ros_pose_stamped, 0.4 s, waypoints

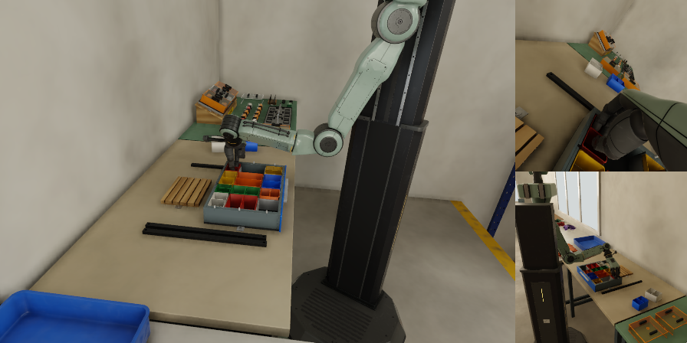R 205 -507 65, -8 -1 -100, -86 -51 7, 7, tips 19 42 149, 31 69 150, 8 68 149, -13 51 67. Base. Camera 1176 304 653, -74 -52 -43, -59 81 4
pose: {position: {x: 0.2048, y: -0.5072, z: 0.0653}, orientation: {x: 0.869, y: -0.493, z: -0.029, w: 0.025}}
gripper: {position: 0.0070}
thumb: {thumb_x: 0.0190, thumb_y: 0.0423, thumb_z: 0.1487}
index: {index_x: 0.0310, index_y: 0.0690, index_z: 0.1496}
middle: {middle_x: 0.0075, middle_y: 0.0680, middle_z: 0.1491}
ring: {ring_x: -0.0135, ring_y: 0.0514, ring_z: 0.0675}
base: {forward: 0.0000, left: 0.0000, turn_left: 0.000}

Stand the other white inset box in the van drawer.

pose: {position: {x: 0.1931, y: -0.5322, z: 0.1107}, orientation: {x: 0.872, y: -0.489, z: -0.025, w: 0.028}}
gripper: {position: 0.0089}
thumb: {thumb_x: 0.0188, thumb_y: 0.0416, thumb_z: 0.1487}
index: {index_x: 0.0310, index_y: 0.0700, index_z: 0.1496}
middle: {middle_x: 0.0077, middle_y: 0.0705, middle_z: 0.1499}
ring: {ring_x: -0.0135, ring_y: 0.0504, ring_z: 0.0735}
